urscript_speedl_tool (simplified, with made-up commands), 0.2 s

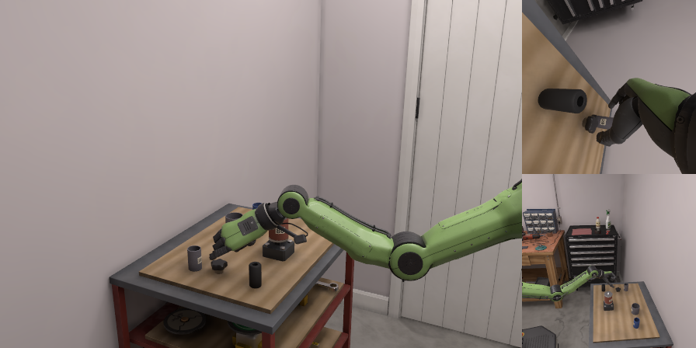R -94 566 1125, -44 69 57, -79 0 -61, 36, tips 15 12 125, 15 82 125, 6 44 74, -10 40 66. Base. Camera 647, 0 31 95, 100 1 0

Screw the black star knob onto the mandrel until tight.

speedl(in_tool([0.023, -0.002, 0.095, 0.05, 0.00, 0.05]), a=5)
rq_move(158)
set_thumb([0.000, 0.000, 0.000])
set_index([0.000, 0.000, 0.000])
set_middle([0.000, 0.000, 0.000])
set_ring([0.000, 0.000, 0.000])
set_base([0.000, 0.000, 0.00])
